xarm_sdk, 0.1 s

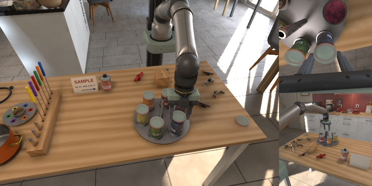R 779 -112 124, 17 -3 -98, 17 98 0, 56. Base. Camera 1168 -326 667, -71 10 -70, 15 99 -2
arm.set_servo_cartesian([779.2, -112.2, 124.1, 179.9, 10.0, 169.9])
arm.set_gripper_position(436)
base.move(0.0, 0.0, 0.0)

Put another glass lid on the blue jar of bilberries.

arm.set_servo_cartesian([779.6, -112.4, 123.8, 179.9, 10.1, 169.9])
arm.set_gripper_position(361)
base.move(0.0, -0.2, 0.0)
